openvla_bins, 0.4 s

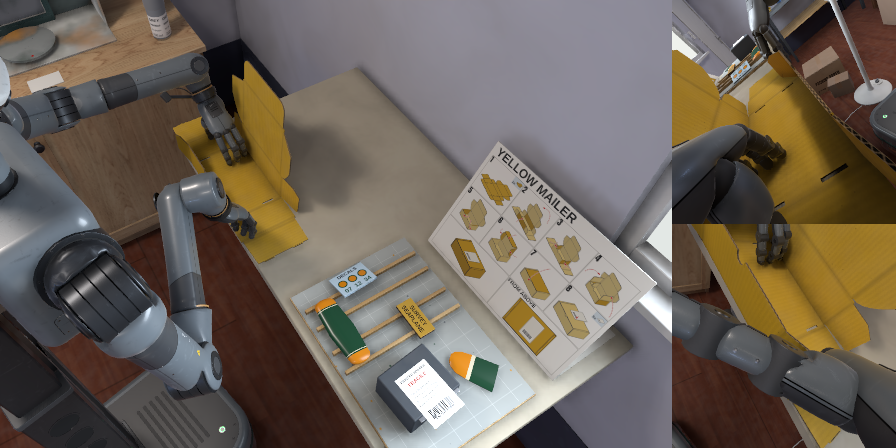R -262 37 1354, -19 79 58, 51 -43 75, 89, tips 123 0 31, 29 106 123, 6 106 124, -18 107 121. L -312 -210 1578, 4 59 81, -62 -62 48, 96, tips 17 9 122, 29 -106 123, 6 -107 125, -18 -107 121. Base. Camera 2019, 0 -59 -81

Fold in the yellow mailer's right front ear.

135 90 156 124 126 131 242 128 128 128 128 128 128 128 131 128 128 128 128 128 128 128 128 128 128 223 128 128 128 128 128 128 128 128 128 128 128 128 128 128 128
